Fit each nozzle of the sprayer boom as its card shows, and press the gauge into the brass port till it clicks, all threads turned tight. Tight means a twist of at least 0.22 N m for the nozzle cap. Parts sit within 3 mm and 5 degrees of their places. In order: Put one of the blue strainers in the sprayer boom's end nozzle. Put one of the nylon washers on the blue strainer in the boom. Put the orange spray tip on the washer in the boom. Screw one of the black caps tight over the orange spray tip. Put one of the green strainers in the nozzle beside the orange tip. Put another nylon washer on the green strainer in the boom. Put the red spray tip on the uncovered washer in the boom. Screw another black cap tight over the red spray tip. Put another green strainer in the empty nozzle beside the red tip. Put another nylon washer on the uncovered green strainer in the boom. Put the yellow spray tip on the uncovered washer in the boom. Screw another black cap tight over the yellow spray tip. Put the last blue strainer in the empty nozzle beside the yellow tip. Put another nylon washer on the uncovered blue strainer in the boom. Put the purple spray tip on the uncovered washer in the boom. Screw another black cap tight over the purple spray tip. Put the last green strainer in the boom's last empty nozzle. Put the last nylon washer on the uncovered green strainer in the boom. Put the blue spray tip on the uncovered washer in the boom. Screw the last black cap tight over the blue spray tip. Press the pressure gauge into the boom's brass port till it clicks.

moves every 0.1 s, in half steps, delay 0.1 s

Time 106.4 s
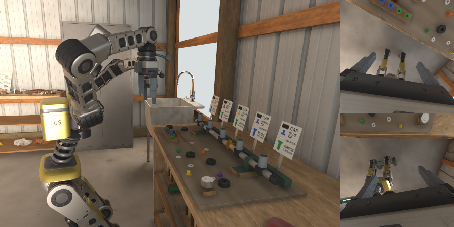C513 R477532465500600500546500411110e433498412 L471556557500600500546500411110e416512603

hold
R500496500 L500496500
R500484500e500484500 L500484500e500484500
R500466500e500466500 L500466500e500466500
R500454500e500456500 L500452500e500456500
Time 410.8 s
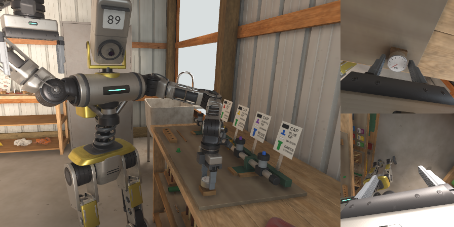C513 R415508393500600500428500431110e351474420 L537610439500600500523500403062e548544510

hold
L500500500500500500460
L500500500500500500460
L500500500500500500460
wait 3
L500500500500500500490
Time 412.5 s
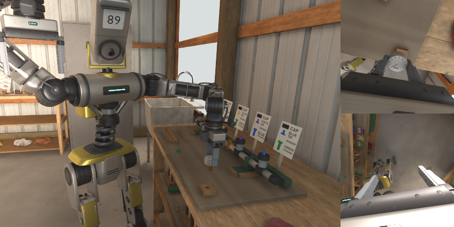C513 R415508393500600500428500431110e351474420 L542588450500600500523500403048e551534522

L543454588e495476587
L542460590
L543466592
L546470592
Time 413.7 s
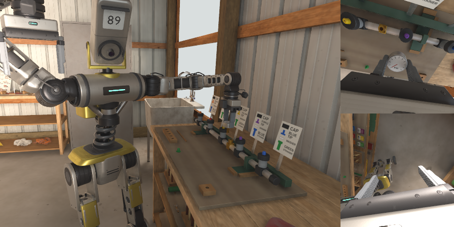C513 R415508393500600500428500431110e351474420 L572572510500600500523500403048e533528570

L543510588
L535520571
L524526547
L512530524
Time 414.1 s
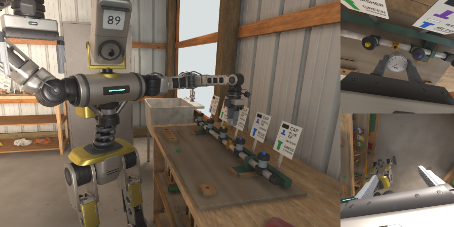C513 R415508393500600500428500431110e351474420 L580576526500600500523500403048e528527576

L503524508
L500514500
hold
L500502500
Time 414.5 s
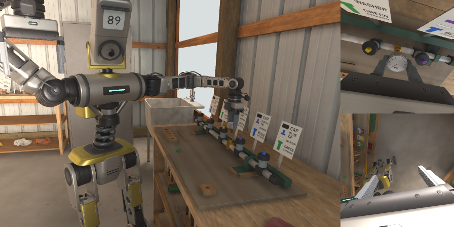C513 R415508393500600500428500431110e351474420 L580580527500600500523500403048e528527576

hold
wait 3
L500518500
L500536500
L500540500
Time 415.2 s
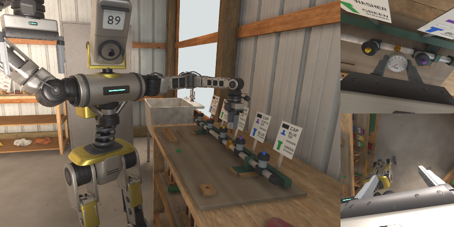C513 R415508393500600500428500431110e351474420 L580582527500600500523500403048e528527576

L499534498
L499528498
L500522500
L500520500
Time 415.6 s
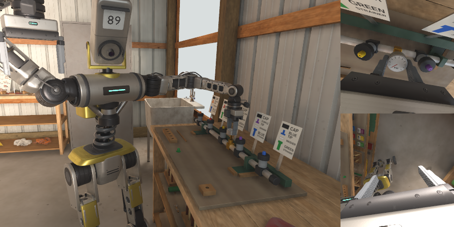C513 R415508393500600500428500431110e351474420 L580589527500600500523500403048e528527576

L500520500
L500524500
L500526500
L498532501
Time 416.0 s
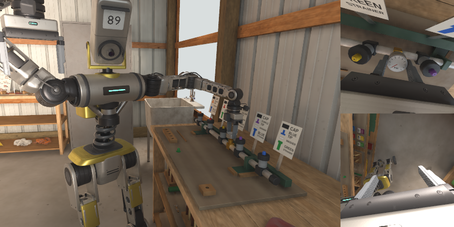C513 R415508393500600500428500431110e351474420 L580593527500600500524500403048e528527576

L498540501
L498540501
L500538500500500503500
L500522500
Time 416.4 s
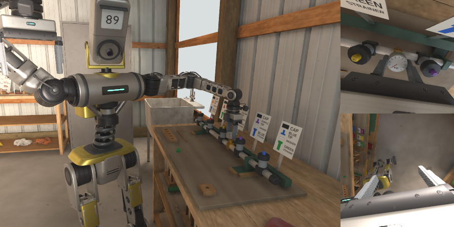C513 R414509393500600500428500431110e351474420 L580593527502600500524500403048e528527576

L500506500
L500498500
L500494500
L500492500
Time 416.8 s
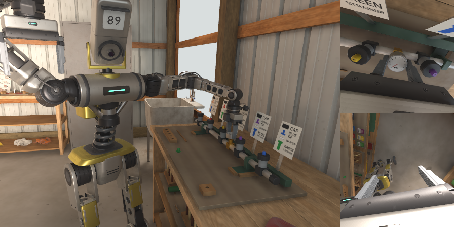C513 R415508393500600500428500431110e351474420 L580593527500600500524500403048e528527576

hold
hold
L500498500500500500500
hold
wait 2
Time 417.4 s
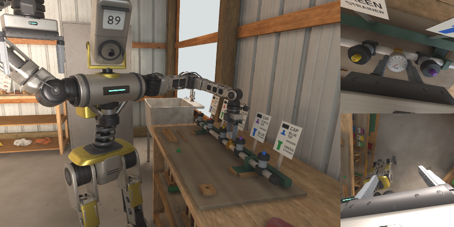C513 R415508393500600500428500431110e351474420 L580593527500600500524500403048e528527576

L500500500
hold
hold
hold
L500500500500500500513
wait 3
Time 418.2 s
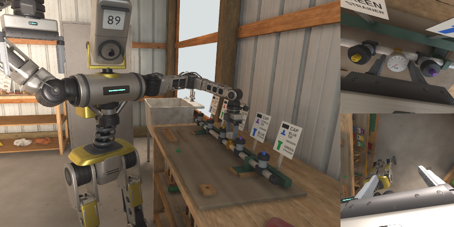C513 R415508393500600500428500431110e351474420 L580593527500600500524499403061e528527576

L500496500
L500478500
L498456501
L496436501
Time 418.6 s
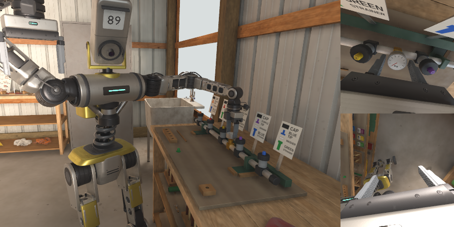C513 R415508393500600500428500431110e351474420 L580588527500600499524499403061e527527576

L490426497
L473426493
L450436489
L434452486
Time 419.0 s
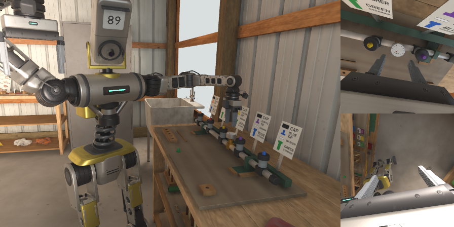C513 R415508393500600500428500431110e351474420 L574573525501600499524499403061e525526578

L427468483
L432484484
L447496488
L465506493
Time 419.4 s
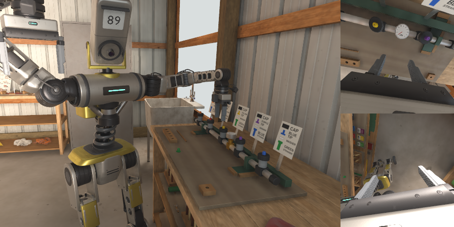C513 R415508393500600500428500431110e351474420 L560569522501600500524499403061e521525582

L483508497
hold
hold
hold
hold
